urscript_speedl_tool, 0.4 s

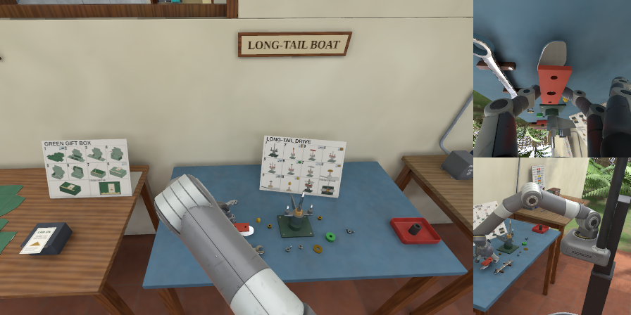R -16 879 596, 56 83 9, -8 -6 100, 36, tips 0 -32 176, 30 114 166, 0 28 178, -30 118 162. Base. Camera 927, 0 63 78, 100 0 0

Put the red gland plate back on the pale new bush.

speedl(in_tool([-0.043, 0.003, -0.060, 0.00, 0.00, 0.00]), a=5)
rq_move(219)
set_thumb([0.000, 0.000, 0.000])
set_index([0.000, -0.011, 0.007])
set_middle([0.000, -0.003, 0.000])
set_ring([0.000, -0.024, 0.016])
set_base([0.000, 0.000, 0.000])
